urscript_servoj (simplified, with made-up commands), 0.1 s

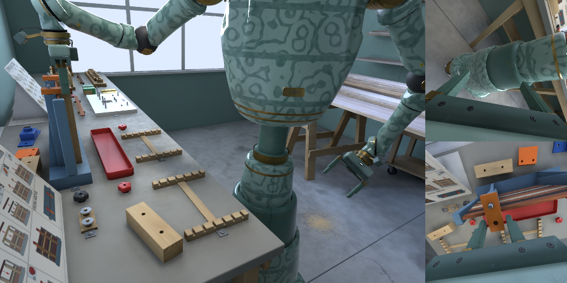R joints -43 38 72 103 110 -138 75, 80 -650 1083, 1 -1 -100, -87 -49 0, 42. L joints 1 45 -111 57 -112 -62 38, -7 276 739, 30 -72 -62, -45 -68 58, 110. Torso joints 501. Base. Camera 847 -232 1258, -92 2 -39, 1 100 4
right: servoj([-0.7521, 0.6632, 1.2541, 1.8047, 1.9280, -2.4122, 1.3108])
right: rq_move(158)
left: servoj([0.0132, 0.7935, -1.9366, 0.9930, -1.9482, -1.0787, 0.6620])
left: rq_move(0)
set_torso([0.501])
set_base([0.000, 0.000, 0.0000])

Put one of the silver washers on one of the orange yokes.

right: servoj([-0.7946, 0.6844, 1.2771, 1.8176, 1.9732, -2.4139, 1.3393])
left: servoj([0.0131, 0.7930, -1.9366, 0.9916, -1.9485, -1.0798, 0.6634])
set_base([0.000, 0.000, -0.0003])
